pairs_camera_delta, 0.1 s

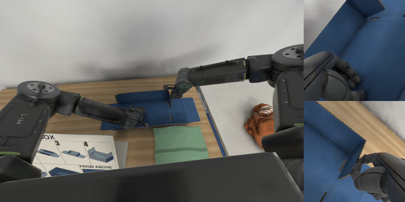R 125 8 650, -2 85 52, 3 -52 85, 0, tips 28 66 79, 23 92 102, 5 33 54, -8 32 49, -18 31 46. L -59 97 690, 0 54 84, -29 81 -52, 13, tips 12 -26 104, 17 -52 105, 4 -52 105, -10 -53 102, -24 -54 92. Base. Head -6 57. Camera 648, 0 -54 -84

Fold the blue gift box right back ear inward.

R: position x=-28 y=-6 z=+1 rotation rx=-0.1 ry=+1.6 rz=+2.5 thumb thumb_x=+0 thumb_y=-1 thumb_z=+1 index index_x=+1 index_y=-1 index_z=+0 middle middle_x=+0 middle_y=+0 middle_z=+0 ring ring_x=+0 ring_y=+0 ring_z=+0 little little_x=+1 little_y=+0 little_z=+0 | L: position x=-2 y=+4 z=+4 rotation rx=-0.1 ry=-0.2 rz=+0.0 grip=+4 thumb thumb_x=+0 thumb_y=+2 thumb_z=+2 index index_x=+1 index_y=-1 index_z=+1 middle middle_x=+0 middle_y=+0 middle_z=+0 little little_x=+0 little_y=+1 little_z=+0 | base forward=+0 left=+0 turn_left=+0.0
